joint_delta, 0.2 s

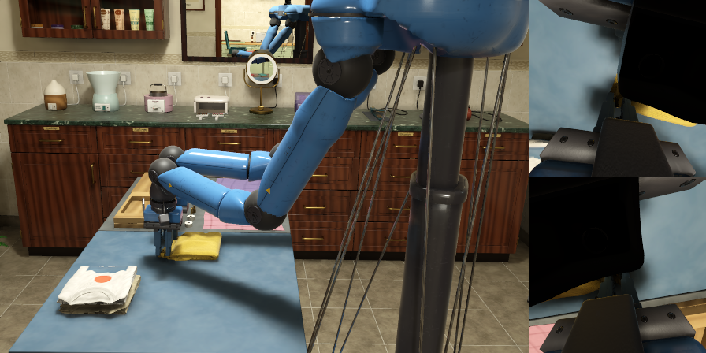R joints -18 31 64 4 -93 -91, 597 -29 24, 2 8 -100, 94 34 5, 16. L joints -16 22 79 1 -97 -54, 564 73 25, 7 -4 -100, -94 -34 -5, 16. Torso joints 681. Base. Camera -102 1226 644, 30 -91 -30, -95 -32 2

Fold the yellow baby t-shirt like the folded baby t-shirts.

R501497537500468502500 L499502529500469502500 B500500500
